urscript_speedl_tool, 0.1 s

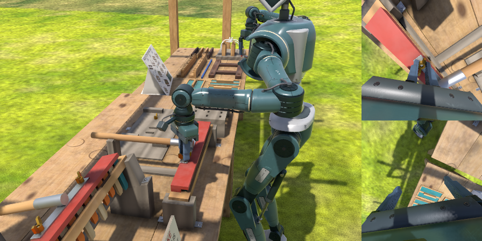R 376 436 1808, 1 100 0, -92 1 -39, 110. L -4 560 923, -1 100 0, -43 -1 90, 17. Base. Camera 703, -1 43 90, 100 3 0

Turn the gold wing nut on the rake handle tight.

speedl(in_tool([0.000, 0.000, 0.000, 0.00, 0.00, 0.00]), a=5) # right
rq_move(0) # right
speedl(in_tool([-0.003, 0.001, 0.000, -0.01, -0.01, 2.03]), a=5) # left
rq_move(255) # left
set_base([0.000, 0.000, 0.00])
